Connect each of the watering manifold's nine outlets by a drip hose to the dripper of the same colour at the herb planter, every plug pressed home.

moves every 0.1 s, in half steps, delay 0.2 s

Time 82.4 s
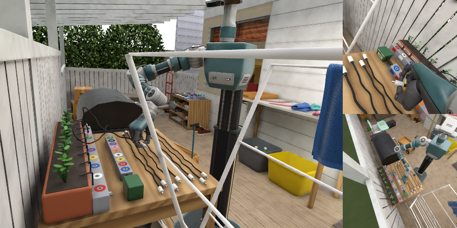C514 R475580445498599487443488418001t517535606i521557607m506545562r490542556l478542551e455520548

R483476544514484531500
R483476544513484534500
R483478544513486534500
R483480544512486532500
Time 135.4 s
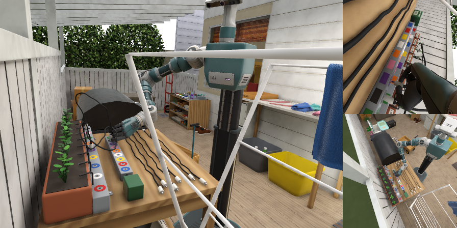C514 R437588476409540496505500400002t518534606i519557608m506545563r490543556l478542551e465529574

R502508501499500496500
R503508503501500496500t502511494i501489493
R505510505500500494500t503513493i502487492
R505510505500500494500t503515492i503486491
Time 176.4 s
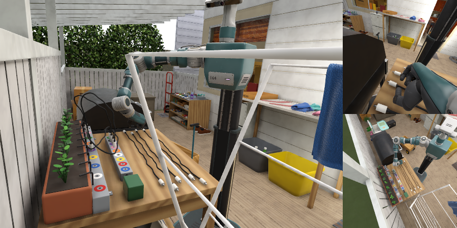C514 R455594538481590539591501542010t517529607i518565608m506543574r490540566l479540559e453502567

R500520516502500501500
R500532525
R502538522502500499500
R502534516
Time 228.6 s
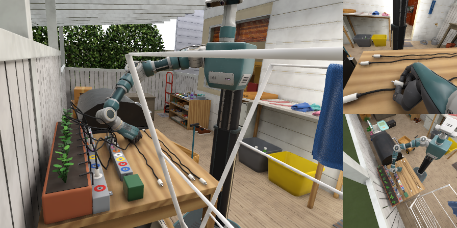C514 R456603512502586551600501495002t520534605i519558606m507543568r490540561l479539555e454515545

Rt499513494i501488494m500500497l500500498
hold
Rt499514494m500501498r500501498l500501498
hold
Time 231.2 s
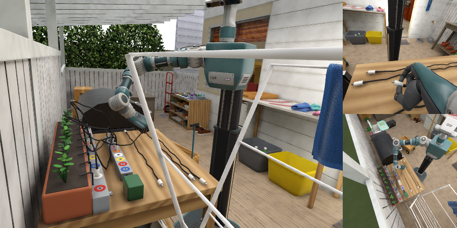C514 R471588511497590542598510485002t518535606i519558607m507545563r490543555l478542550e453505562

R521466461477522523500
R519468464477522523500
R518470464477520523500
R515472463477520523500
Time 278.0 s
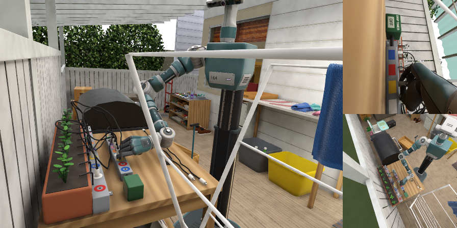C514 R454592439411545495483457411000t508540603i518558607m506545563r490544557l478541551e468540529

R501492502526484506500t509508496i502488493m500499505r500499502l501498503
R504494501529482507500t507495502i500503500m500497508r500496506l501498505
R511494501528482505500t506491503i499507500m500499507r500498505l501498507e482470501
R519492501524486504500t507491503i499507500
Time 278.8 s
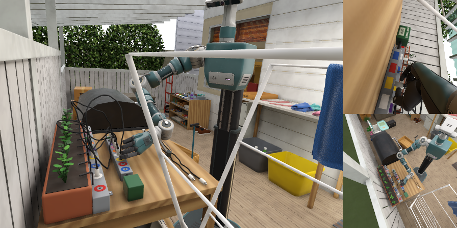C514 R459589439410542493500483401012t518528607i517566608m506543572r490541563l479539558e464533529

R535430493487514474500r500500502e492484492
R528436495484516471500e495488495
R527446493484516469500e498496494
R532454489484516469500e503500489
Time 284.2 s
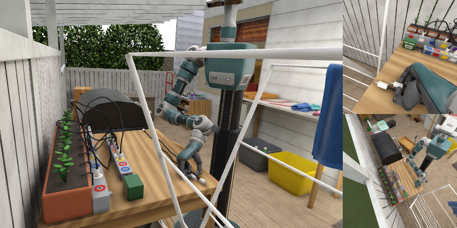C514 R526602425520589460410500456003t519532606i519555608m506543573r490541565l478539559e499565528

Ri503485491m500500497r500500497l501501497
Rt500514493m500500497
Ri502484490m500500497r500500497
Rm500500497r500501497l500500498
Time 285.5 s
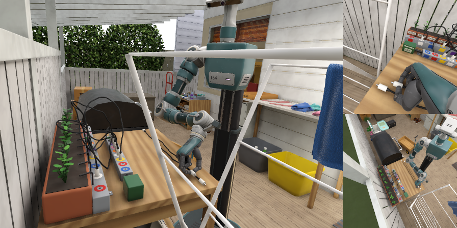C514 R525593424516592463412497453002t518533607i519556609m506544563r490542556l478541551e496562523

R463446477516480529500e467460453
R460454475516480529500e466458457
R460460473516482529500e469456461
R460466473516482529500
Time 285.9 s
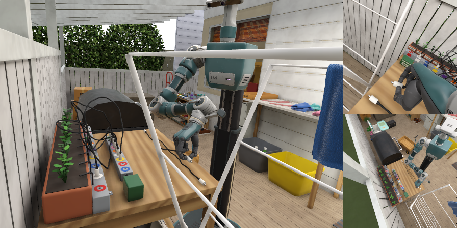C514 R517580420501597475421485440002t518533607i519556609m506544563r490542556l478541551e489554513

R460468473516480529500
R460470473516480529500
R460470473516480529500
R460472475516480529500
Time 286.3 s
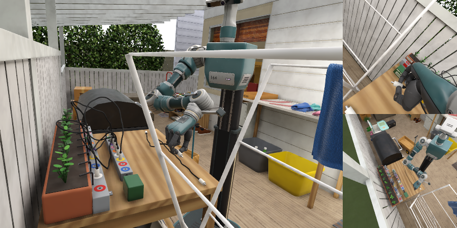C514 R508572415482597486434478428002t518533607i519556609m506544563r490542556l478541551e483545506

R462474475514480529500
R460476475514482529500
R460476473516482529500e480456478
R460478473516480529500e480454480
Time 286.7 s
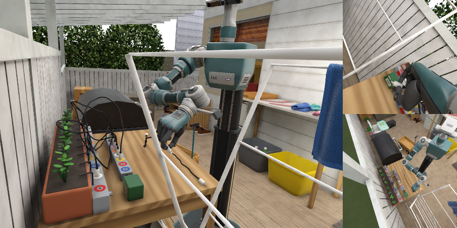C514 R498567410463593493451474417002t518533607i519556609m506544563r490542556l478541551e479537501

R460478473516480529500
R458482474516480529500
R457484472516480529500
R455486470514480529500
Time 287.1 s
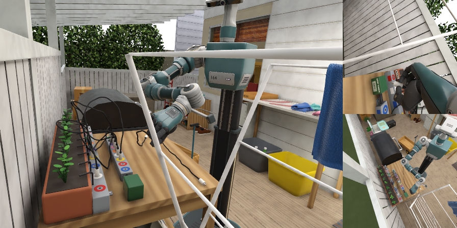C514 R488562404445583497468476408002t518533607i519556609m506544563r490542556l478541551e476528498

R455490469514480529500
R453492469516482529500
R450496468516482529500
R448500466516480529500e495472489
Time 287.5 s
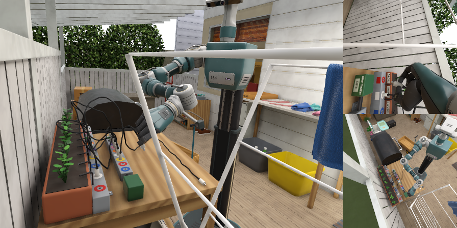C514 R477559398429570497486482403002t518533607i519556609m506544563r490542556l478541551e474522495

R443506463514480529500e498474486
R440510462513480527500
R443524463512482524500
R448540468511486520500
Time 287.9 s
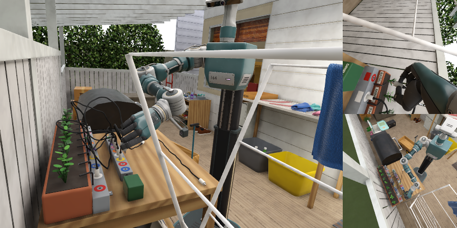C514 R464559390416554494502493400002t518533607i519556609m506544563r490542556l478541551e474517493

R464550481507492513500
R481548492
R496534501
R501514502
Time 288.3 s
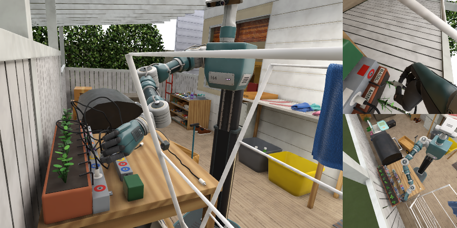C514 R454567384411544491511501401002t518533607i519556609m506544563r490542556l478541551e478520490

R504502501500498500500
hold
hold
R502512499498500501500t501515491i503484489m500501500r500501499l500501499
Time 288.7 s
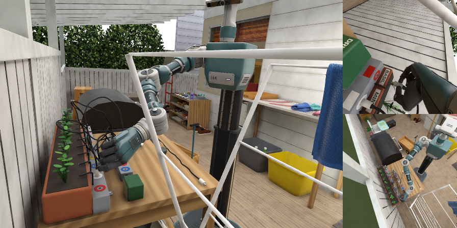C514 R453570384411544490512501401002t518533607i519556609m506544563r490542556l478541551e478521490

R501526498499500502500
R503540497497500505500
R505544497498500507500
R504540499
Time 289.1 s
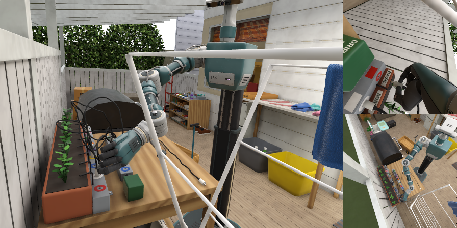C514 R453574383410543489512500401002t518533607i519556609m506545563r490543556l478542551e481524490

R504526499499500502500e520510489
R502514501499500502500
hold
hold
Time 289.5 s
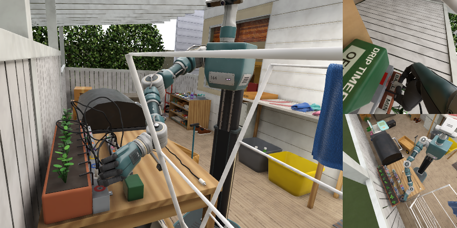C514 R453581383409540489512499401002t518533607i519556609m506545563r490543555l478542550e484527488

hold
R502500501501500502500t501518489i504481487
R502502499501500504500t502519488i505480486
R502506499501500504500
R502506501
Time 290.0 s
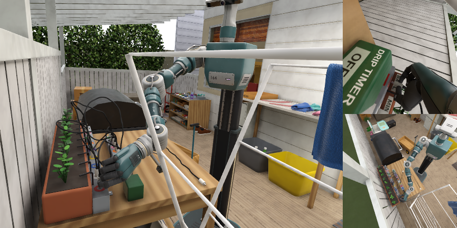C514 R453582383409539489512499401002t518533607i519556609m506545563r490543555l478542550e485528488

R502506501
R501508502
R503510503
R508510506
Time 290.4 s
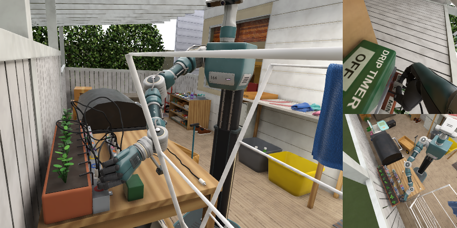C514 R453582383408538489512499401002t518533607i518556609m506545563r490543555l478542550e486528487

R505512505
hold
R503512503
hold
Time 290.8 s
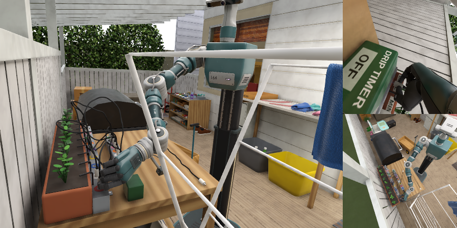C514 R453583383408538489512499401002t517533607i518556610m506545563r490543555l478542550e486529487

hold
R503516505489500499500t504526481i507473477l500500501
R504520507481500497500t505529478i508471473
R504524509476500496500t505530477i508470472
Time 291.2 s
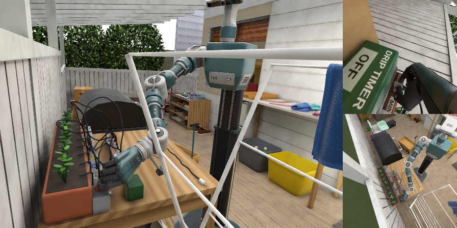C514 R453583383408538489512498401002t517534607i518556610m506545563r490543555l478542551e486529488

R504524509478500495500l501500500
R508526506482500496500
R509528502487500497500
R508528500489500499500
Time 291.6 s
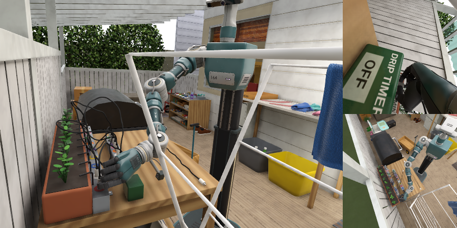C514 R453584384409537482511481402000t514536606i518558610m506545563r490543556l478542551e487533490

R504528499491500498500
R500526500491498498500
R499524502489498497500
R501524502489500497500
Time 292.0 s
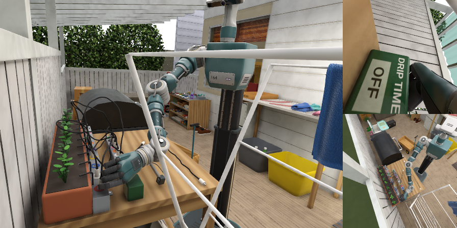C514 R453586384409536480511473404000t513537605i518558610m506545563r490543556l478542551e489535490

R505524503489500499500
hold
R506520500498500499500
hold
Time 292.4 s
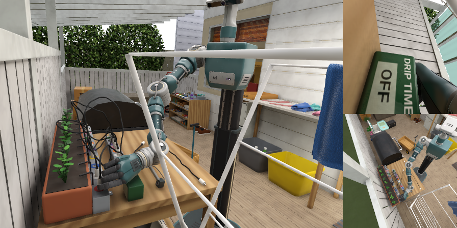C514 R453587384409535476511465407000t512537605i518559610m506545563r490543556l478542551e490536490

hold
R504520499508500500500
R505518497517500502500
R505518495523500502500
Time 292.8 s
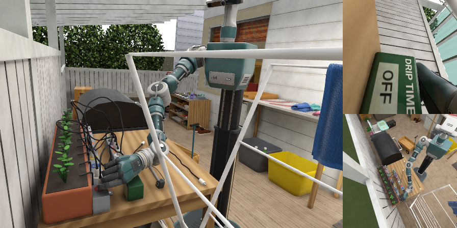C514 R453587384409535476511465407000t512537605i518559610m506545563r490543556l478542551e490536490

R505516495523498502500
R505516495523498500500
R505514495523500500500
R505512495523500502500
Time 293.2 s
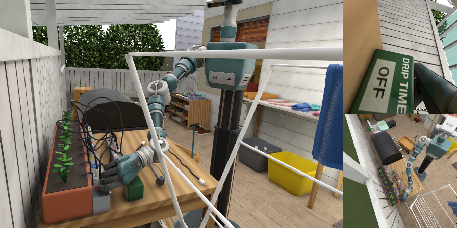C514 R453587384409536482512480403000t512537605i518559610m506545563r490543556l478542551e489534489

R505510495521500503500
R505508497516498500500e501488489
R506506498510498499500e498490492
R506506498506500500500
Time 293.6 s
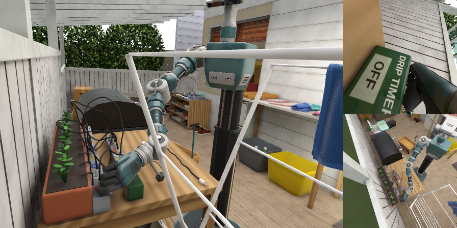C514 R453587383408537488511494401000t513537605i518558610m506545563r490543556l478542551e489532487

hold
hold
R504504501502498499500
R504500501504498499500
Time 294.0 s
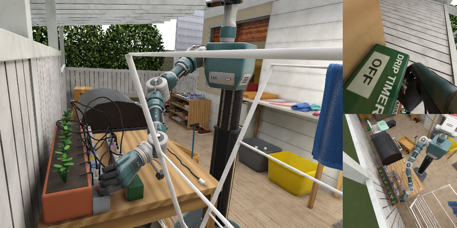C514 R453587383408538489511498401000t513537605i518558610m506545563r490543556l478542551e489531487

R504496501
R504494499
hold
hold
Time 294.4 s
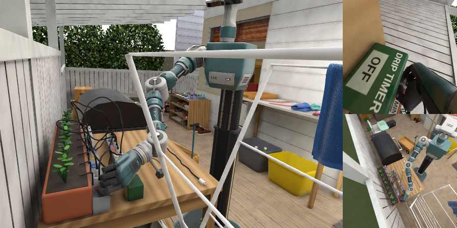C514 R453586383408538489512500401000t515537606i518558610m506545563r490543556l478542551e487530487

hold
R504470499
R507442502t505524482i507470476
R526420512t503520486i506473481
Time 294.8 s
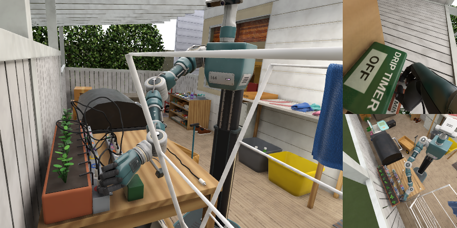C514 R453586383408539489512500401000t516537606i518558610m506545563r490543556l478542551e486529488

R550422526501502502500t502517489i505476485m500500499r500501499l500500499
R572438539t502513492i504480489m500501498r500501498l500501498e471480516
R585464548500502500500t501512492i503483490r500501499l500500499e480492518
R583490555498502494500t501513491e488508518
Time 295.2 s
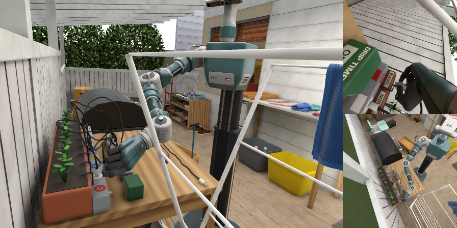C514 R459571387408538489512500401001t516535607i518556610m506545562r490543555l478542550e478524492

R572508555497506488500t501515490i503483488m500499501r500500501
R553514546494510479500i503482488l500500501
R542514534492512471500
R532514529491514467500
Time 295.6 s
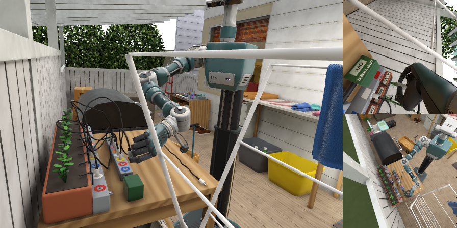C514 R475569398411544490509497400002t515534607i519556610m506546562r490544555l478542550e476527497

R528514528491516465500
R527512526489514466500
R527514524489514466500e497516519
R523514523489514468500
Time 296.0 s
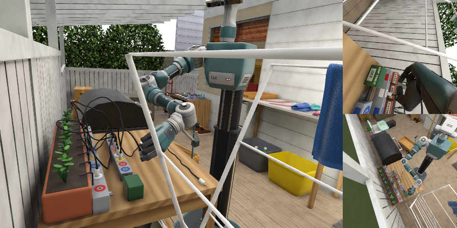C514 R482573404423564495498489401001t515534607i519556610m506545562r490544555l477542551e475532501

R522512521491514467500
R522512521491514465500
R522514521489514466500
R522514519489514466500
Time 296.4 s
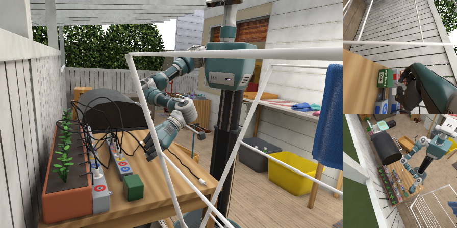C514 R487576409441581496485484402001t515534607i519556610m506545562r490544555l477542551e475535506

R522514519491514465500i503483489l501500500
R520516520491514467500
R522516519489514468500e499518529
R521518517489514468500
